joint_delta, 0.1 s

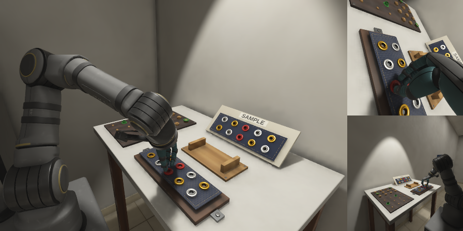R joints -68 33 -124 127 64 86 -110, 340 -103 43, 0 0 -100, 82 57 0, 11, tips 13 28 105, 18 51 105, 4 51 105. Torso joints 381. Base. Camera 106 -458 359, 54 75 -38, 81 -58 0

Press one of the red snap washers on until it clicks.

R503496507500497496498501t500500500i500500500m500500500 B500500500
